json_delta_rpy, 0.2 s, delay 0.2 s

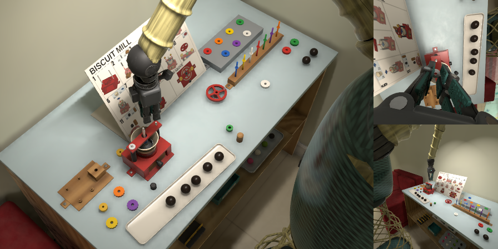R 678 -5 1002, 0 0 -100, -85 53 0, 14. Base. Camera 146 552 2062, 33 -46 -83, -81 -58 0

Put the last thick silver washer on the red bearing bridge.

{"arm": {"position": {"x": -0.3, "y": -1.5, "z": -14.6}, "grip": 0.00}}
